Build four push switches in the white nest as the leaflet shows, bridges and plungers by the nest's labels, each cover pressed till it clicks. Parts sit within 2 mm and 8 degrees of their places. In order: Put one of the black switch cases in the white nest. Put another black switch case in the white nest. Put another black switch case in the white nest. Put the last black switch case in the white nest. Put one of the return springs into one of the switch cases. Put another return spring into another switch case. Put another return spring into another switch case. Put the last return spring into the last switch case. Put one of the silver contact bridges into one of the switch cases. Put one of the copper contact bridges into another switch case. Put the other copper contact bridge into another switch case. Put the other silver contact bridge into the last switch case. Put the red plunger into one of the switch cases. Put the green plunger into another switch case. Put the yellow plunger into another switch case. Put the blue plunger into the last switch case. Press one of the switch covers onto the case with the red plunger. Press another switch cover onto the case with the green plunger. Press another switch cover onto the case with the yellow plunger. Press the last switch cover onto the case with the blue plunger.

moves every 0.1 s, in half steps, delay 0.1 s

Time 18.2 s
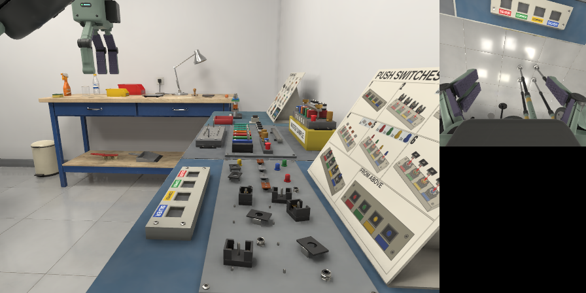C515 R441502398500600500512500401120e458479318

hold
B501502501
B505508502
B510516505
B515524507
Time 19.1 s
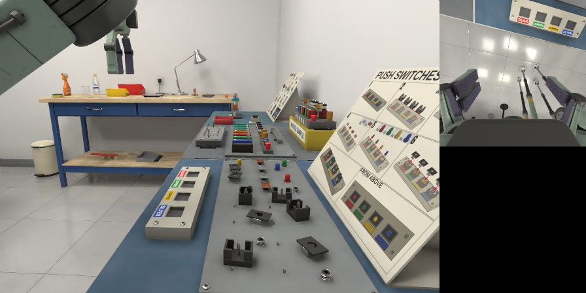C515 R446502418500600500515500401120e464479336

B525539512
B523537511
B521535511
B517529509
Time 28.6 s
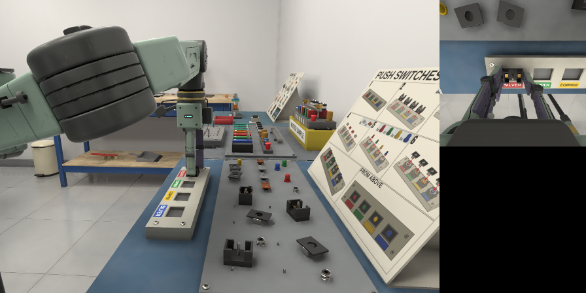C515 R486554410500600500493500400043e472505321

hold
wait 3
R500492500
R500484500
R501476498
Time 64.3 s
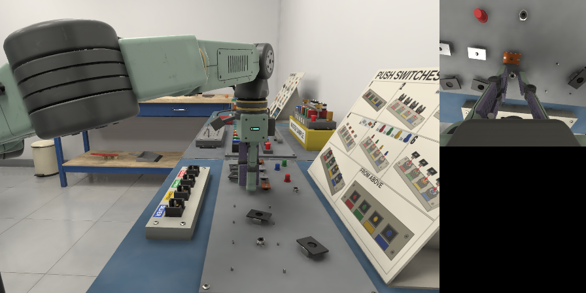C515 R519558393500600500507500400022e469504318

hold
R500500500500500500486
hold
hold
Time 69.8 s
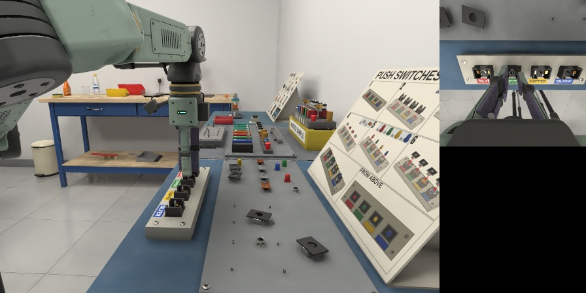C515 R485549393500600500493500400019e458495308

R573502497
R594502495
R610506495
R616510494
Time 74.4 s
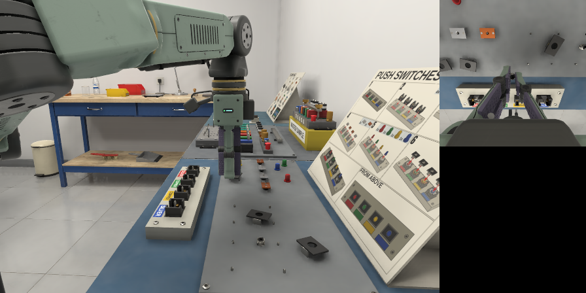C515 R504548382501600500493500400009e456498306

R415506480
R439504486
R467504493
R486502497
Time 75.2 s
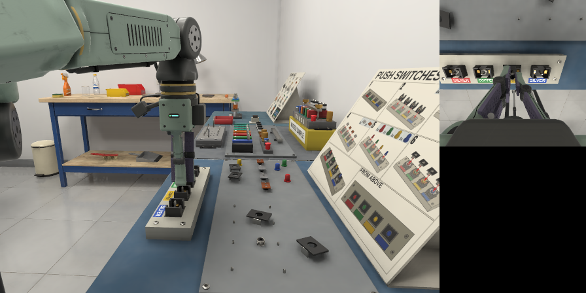C515 R484549377500600500493500400009e445498297

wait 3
R500502500
R500504500
R499508502
R501510503
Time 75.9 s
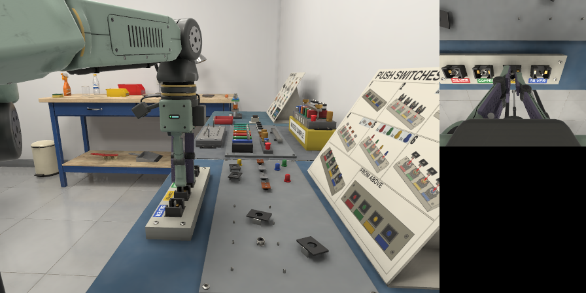C515 R484550377500600500493500400009e445499297

R502508501
R500506500
hold
R500502500
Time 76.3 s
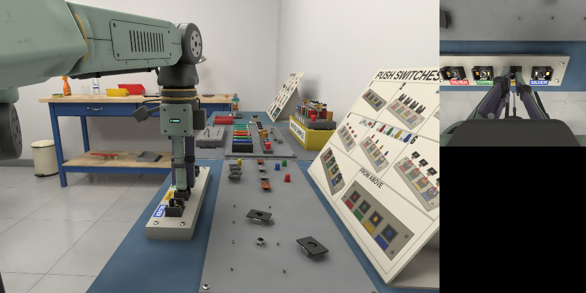C515 R484551378500600500493500400009e446499297

hold
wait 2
R500500500500500500508
hold
hold
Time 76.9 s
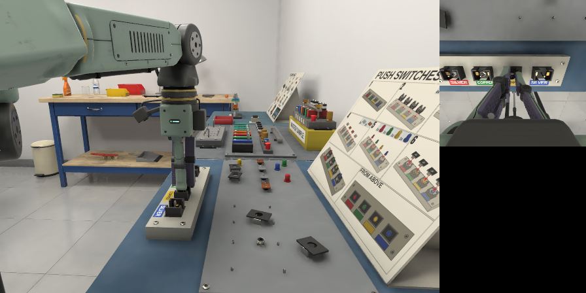C515 R484551378500600500493500400009e446500296

hold
hold
hold
R500496500
R500492500
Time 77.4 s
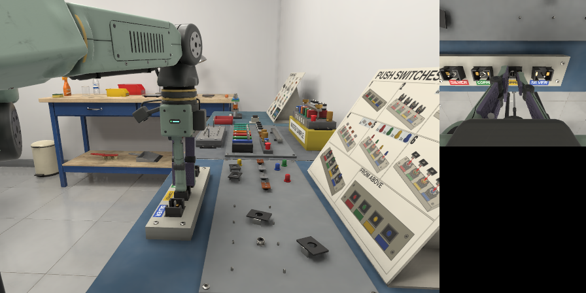C515 R484551378500600500493500400017e446500296

R501490498
R503490495500500500505
R516492484500496500500
R532498467500492500500e490506490
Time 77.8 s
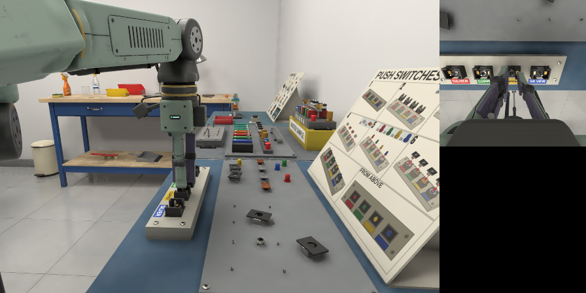C515 R485549377500600500493500400017e445499296

R553506442500488500500
R570510424500484500500
R583514413500482500500
R585516410498482499500
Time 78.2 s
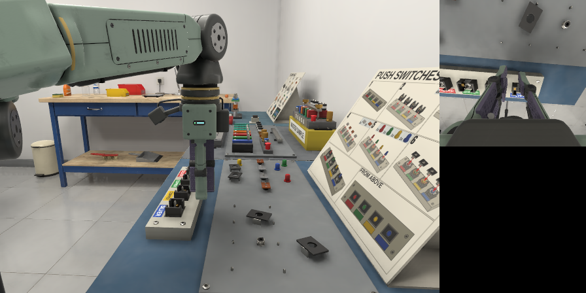C515 R497550364499600501503501400022e443503294

R581518412498482499500
R576518417499482497500
R563516432499486497500
R544512454498490499500
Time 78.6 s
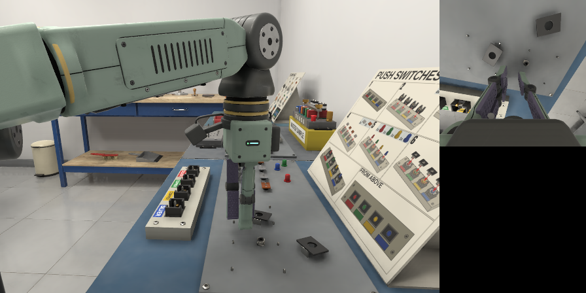C515 R512554348499600501515501401022e443509292

R524506477
hold
R503500499499500497500
hold
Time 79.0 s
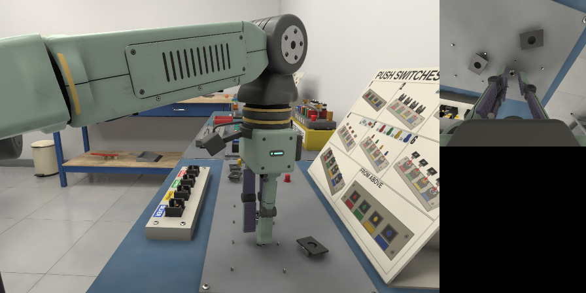C515 R518555342499600500519501402022e444510292

hold
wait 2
R500504500
R502510501
R502514501
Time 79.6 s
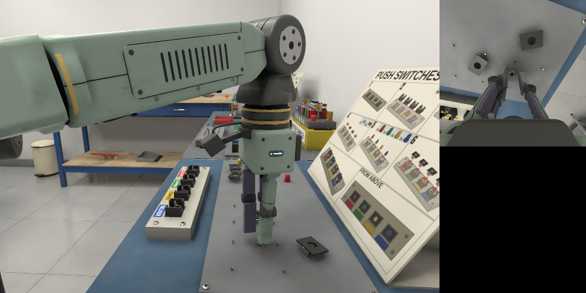C515 R518556342500600500519500402022e444510292

R499514502
R500510500
R500506500
hold
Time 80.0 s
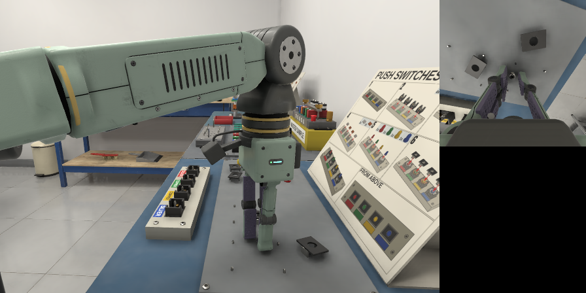C515 R518558342500600500519500402022e444512292

R500500500500500500486
R500500500
hold
hold
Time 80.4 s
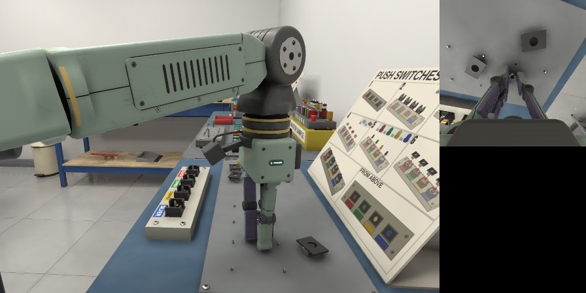C515 R518558342500600500519500402011e444512292

hold
hold
R500500500500500500497
hold
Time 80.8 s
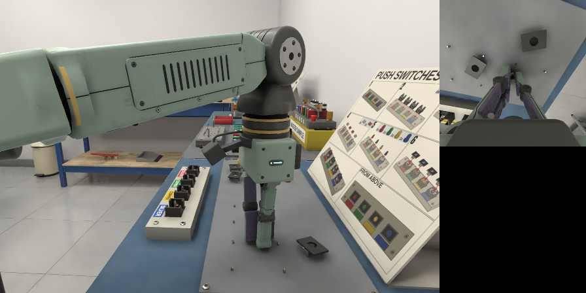C515 R518558342500600500519500402009e444512292

hold
hold
hold
R498488499
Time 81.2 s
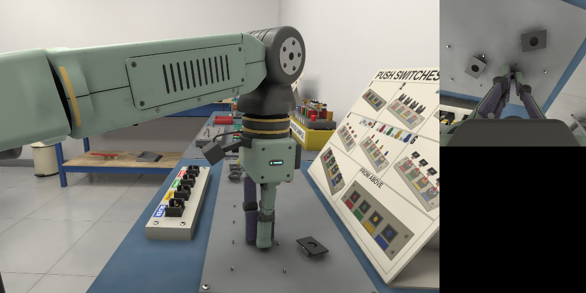C515 R518558342500600500519500402008e444512292

R495474502
R477454512500504500500
R456442526500510500500
R424454542500516500500
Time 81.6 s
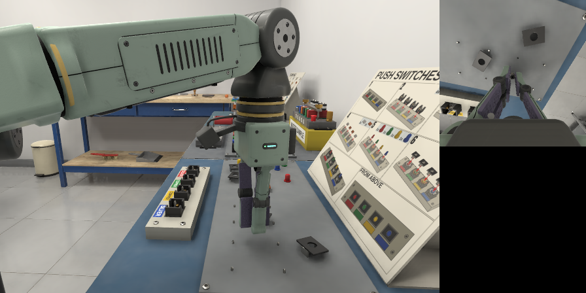C515 R515552344500600500517500402008e443509292

R400478556500522500500
R389496564499524502500e459474486
R392504561501522503500
R413508550501518503500
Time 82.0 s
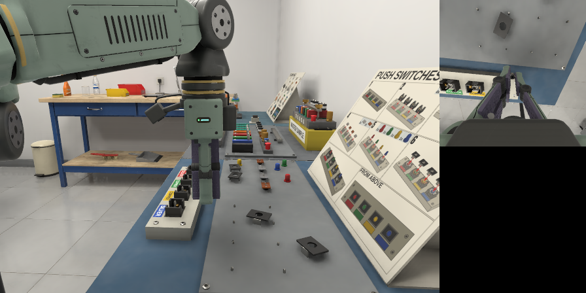C515 R494547356501600499502499400008e436503290

R438508534502514501500
R467508518502508501500
R487504507
hold
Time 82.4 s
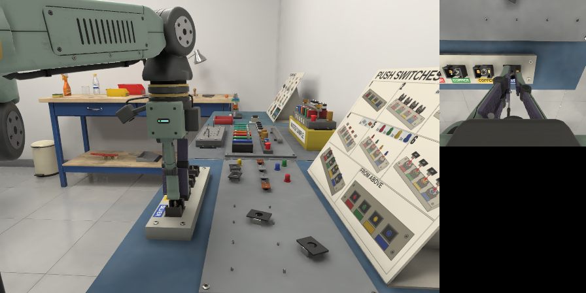C515 R483549362501600499494499400008e432501288

R500502500501500503500
hold
R500500500
hold
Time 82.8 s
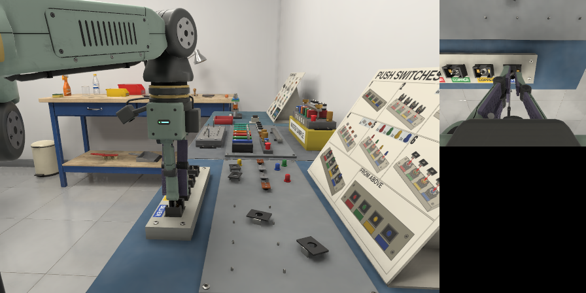C515 R483549362499600500494500400008e432501288

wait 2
R502502501
R502506501
R500508500
R500508500
R500508500
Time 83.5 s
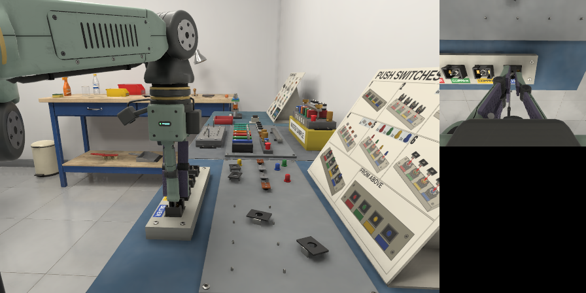C515 R483550362499600500494500400008e432502288

R500508500
hold
hold
hold
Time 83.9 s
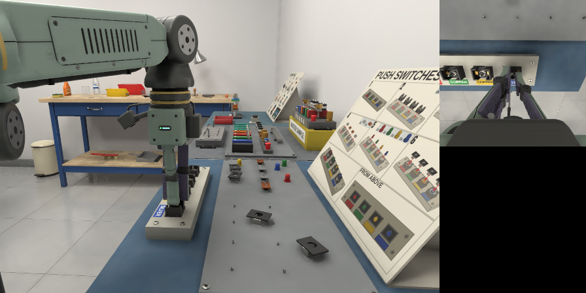C515 R483551362499600500494500400008e432502288

R500500500500500500509
hold
hold
hold
hold
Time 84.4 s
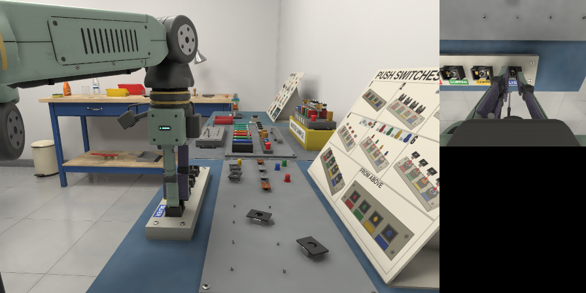C515 R483551362499600500494500400018e432502288

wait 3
R500496500
R500492500
R502490501
R504488505500500500524
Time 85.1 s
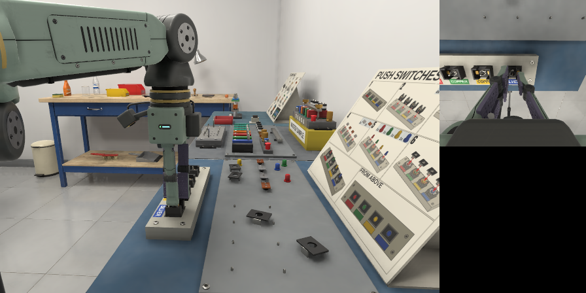C515 R483551362500600500494500400017e432502288

R514492519
R527496538
R548500566
R564502586
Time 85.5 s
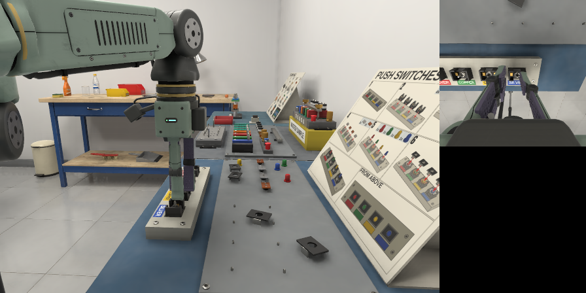C515 R486549366499600500494500400031e437500291

R572502600
R576502602
R578504606
R578508606
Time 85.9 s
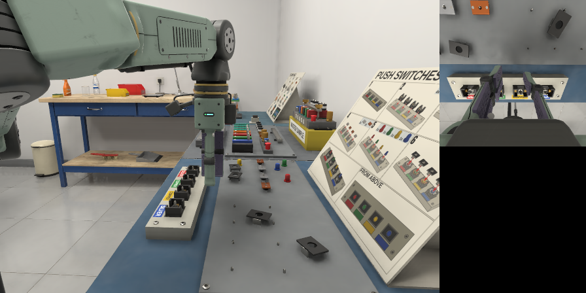C515 R498549382499600500494500400041e457497307

R577512605
R576516602
R576518602
R571518595
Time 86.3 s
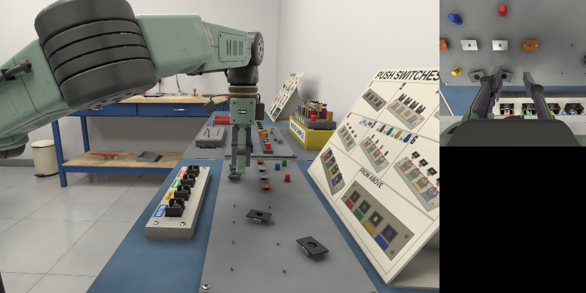C515 R516551407498600499494499400041e474498328

R555514577
R540510555
R522506526
R509504509
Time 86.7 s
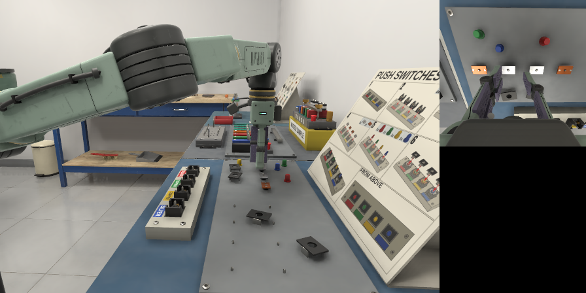C515 R528554423499600499494499400041e482501346

hold
R500500500501500498500
hold
hold
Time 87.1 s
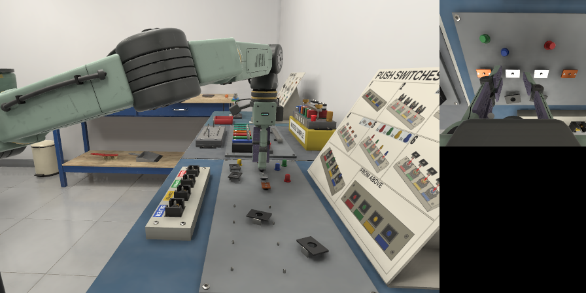C515 R529555424499600500494500400041e483501347

hold
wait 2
R502504501
R502508501
R502512501
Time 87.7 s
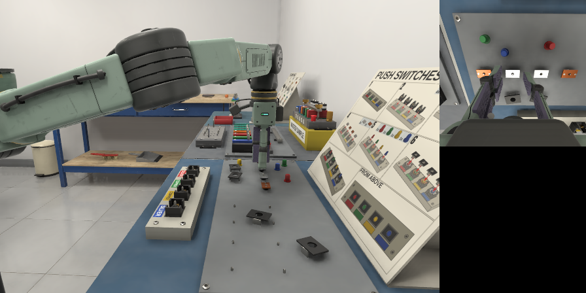C515 R530555424500600500494500400041e482501347

R500512500
R500508500
R500504500
hold
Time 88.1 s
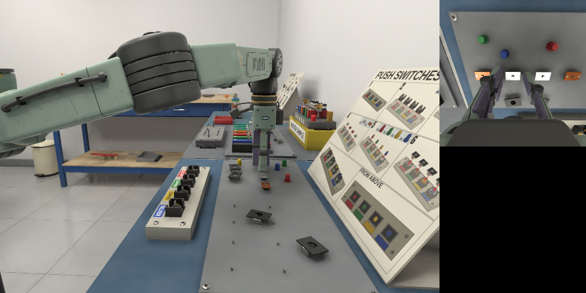C515 R530557424500600500494500400041e483502347

R500500500500500500476
hold
hold
hold
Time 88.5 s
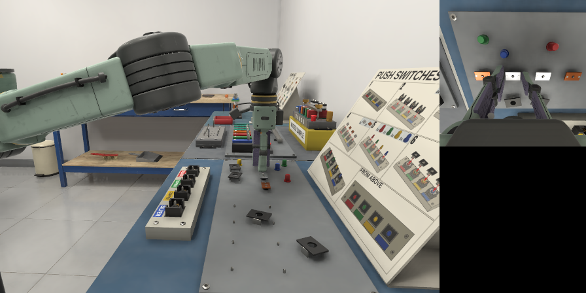C515 R530557424500600500494500400030e483502347

hold
hold
hold
hold
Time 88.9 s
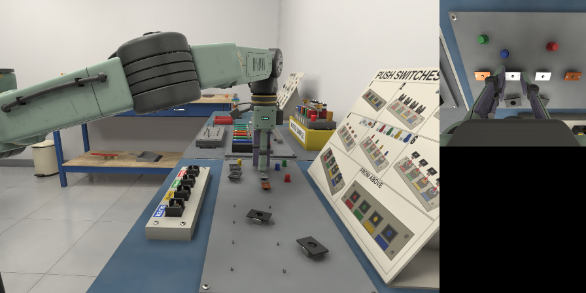C515 R530557424500600500494500400029e483502347

hold
hold
R498490499
R495476497
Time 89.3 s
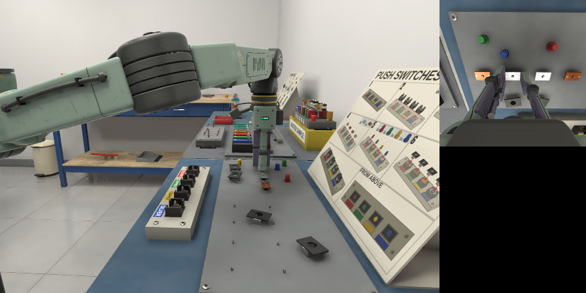C515 R530557424500600500494500400029e483502347

R479458493
R459452486
R432464478e474464456
R412484469e470472439
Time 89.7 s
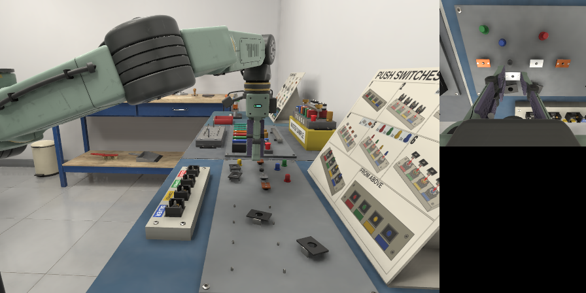C515 R524549422500600500494500400029e481498344

R396496465
R390502463
R392506464
R398508466
